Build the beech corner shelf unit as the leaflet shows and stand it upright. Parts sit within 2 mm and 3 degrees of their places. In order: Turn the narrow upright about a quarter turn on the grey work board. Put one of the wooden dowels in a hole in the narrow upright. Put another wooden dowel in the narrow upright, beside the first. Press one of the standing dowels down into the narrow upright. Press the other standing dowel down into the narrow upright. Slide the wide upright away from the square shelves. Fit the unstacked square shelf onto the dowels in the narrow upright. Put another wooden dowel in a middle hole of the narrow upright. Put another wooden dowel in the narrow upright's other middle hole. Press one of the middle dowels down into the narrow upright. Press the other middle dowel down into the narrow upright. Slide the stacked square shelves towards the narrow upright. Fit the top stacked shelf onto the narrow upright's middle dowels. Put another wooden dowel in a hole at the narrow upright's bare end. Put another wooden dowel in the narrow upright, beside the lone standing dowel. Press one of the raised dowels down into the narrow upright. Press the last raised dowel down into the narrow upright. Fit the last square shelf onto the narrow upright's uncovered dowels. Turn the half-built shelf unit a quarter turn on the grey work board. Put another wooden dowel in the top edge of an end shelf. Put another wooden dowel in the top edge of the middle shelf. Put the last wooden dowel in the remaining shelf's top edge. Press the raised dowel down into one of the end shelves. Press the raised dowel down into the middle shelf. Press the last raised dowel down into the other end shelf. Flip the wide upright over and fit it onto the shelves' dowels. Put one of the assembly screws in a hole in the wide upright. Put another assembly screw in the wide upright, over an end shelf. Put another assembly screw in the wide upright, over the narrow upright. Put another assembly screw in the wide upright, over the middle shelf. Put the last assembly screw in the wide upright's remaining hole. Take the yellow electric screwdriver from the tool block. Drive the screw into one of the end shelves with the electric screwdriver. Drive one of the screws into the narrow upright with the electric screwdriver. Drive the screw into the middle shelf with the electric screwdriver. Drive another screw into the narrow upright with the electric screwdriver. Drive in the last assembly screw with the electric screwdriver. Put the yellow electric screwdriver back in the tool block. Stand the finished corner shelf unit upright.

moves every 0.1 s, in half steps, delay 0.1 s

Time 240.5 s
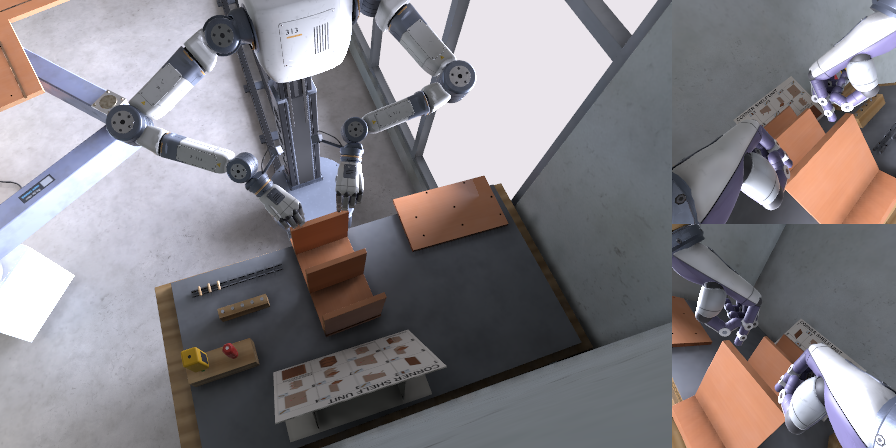C564 R475791391536591480567460438000t521544580i518548625m506544575r490540566l477538559e363746440 L503791402489591460502540592000t521456580i517452625m506456574r490460566l478461560e584747480

hold
L500498500
hold
hold
L500498500
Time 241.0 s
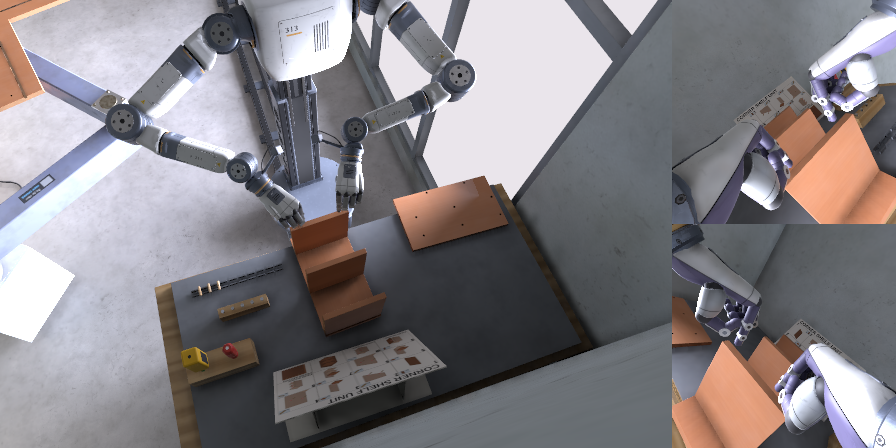C564 R475791391536591480567460438000t521544580i518548625m506544575r490540566l477538559e363746440 L503791402489591460502540592000t521456580i517452625m506456574r490460566l478461560e584747480

R497498503 L497498503 B501500501
R493500507 L494498506 B503499502
R489500511500502500500 L490500510500502500500 B506499504
R484500515 L486500514 B509500505
R483500520500502500500 L483502517500502500500 B511500506
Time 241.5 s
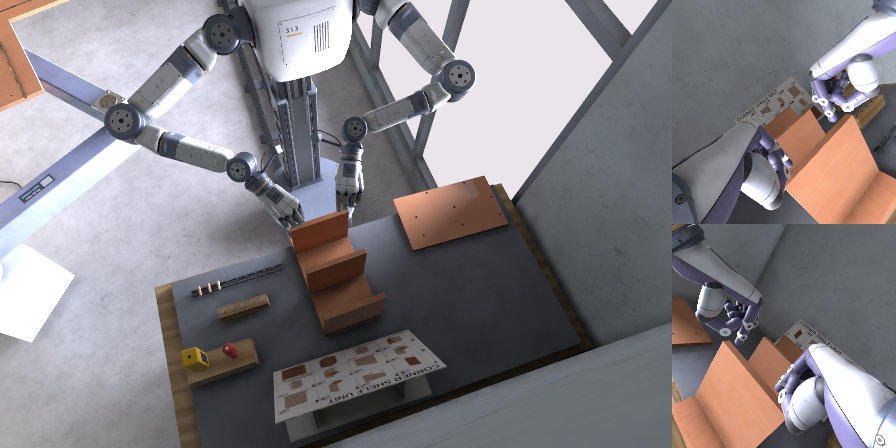C564 R475791392536591480567460438000t521544580i518548625m506544575r490540566l477538559e362745439 L503791403490591460502540592000t521456580i517452625m506456574r490460566l478461560e584747479

R481502524500504500500 L481500518500504500500 B512499507
R476500526 L477500522 B514498509
R473500529500504500500 L473500526500504500500e493502496 B515498510
R470500529500504500500 L473500526500504500500 B516499510
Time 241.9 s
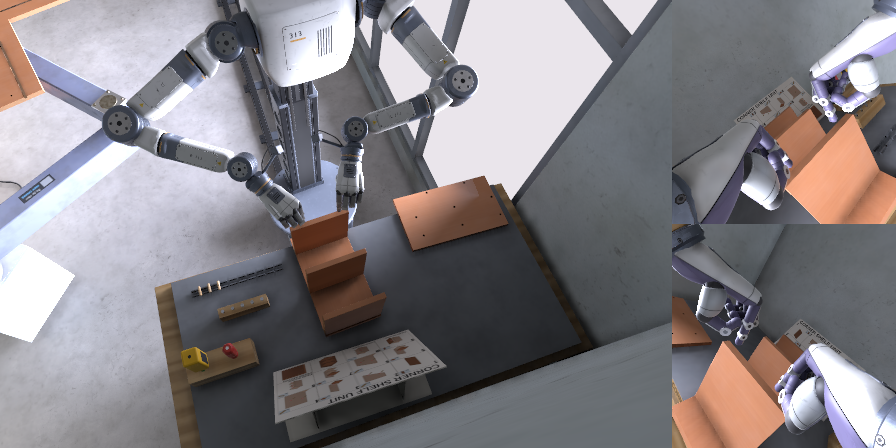C564 R475791392536591480567459438000t521544580i518548625m506544575r490540566l477538559e362742435 L503791402490591460501540591000t521456580i517452625m506456574r490460566l478461560e586749476

R474502531501504501500 L476500526500504500500 B516499509
R477500531501504501500 L478502527500504500500 B516498509
R475500529500504500500 L477500525500504500500 B515498509
R474500528 L476500524500504500500 B514498509
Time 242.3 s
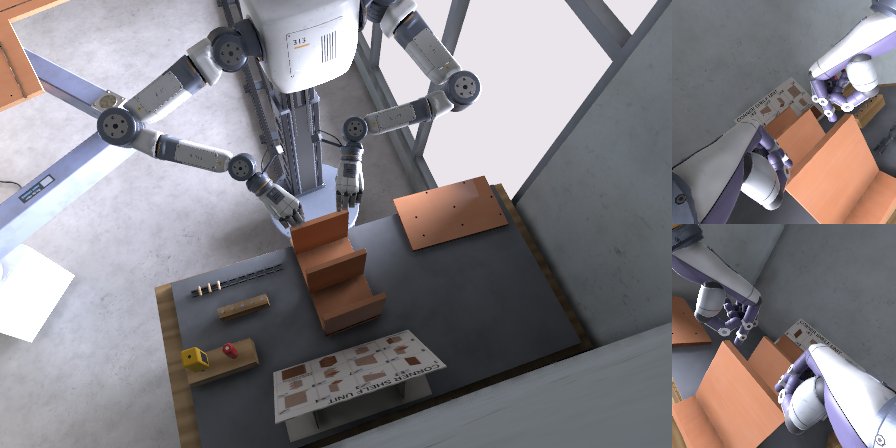C564 R475791392536591480567460438000t521544580i518548625m506544575r490540566l477538559e362738430 L503791402489591460502541591000t521456580i517452625m506456574r490460566l478461560e588751472

R477500525500502500500 L477498522e493502493 B512498508
R481500521 L483500520500502500500 B511499507
R487500515500502500500 L487500513500502500500 B509499506
R494498508500502500500 L494500506 B504499504
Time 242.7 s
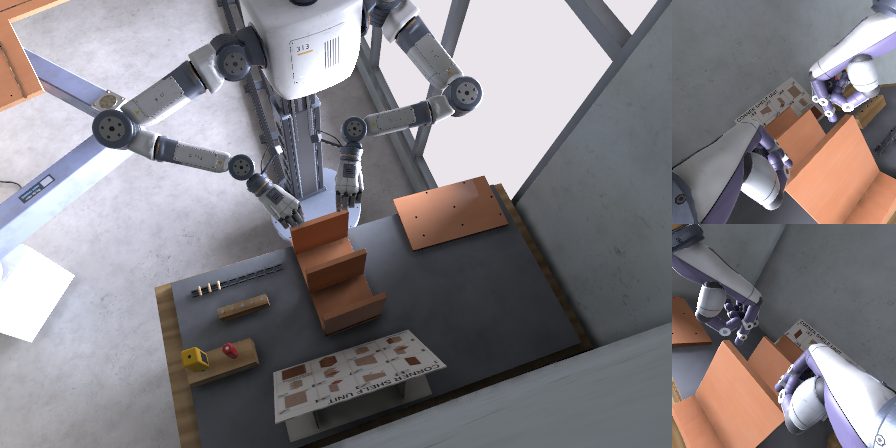C564 R475791391536591480567460438000t521544580i518548625m506544575r490540566l477538559e362734426 L503791402490591460501541591000t521456580i517452625m506456574r490460566l478461560e589751469

R494500503 L496500501 B501500503
L496498501
hold
hold
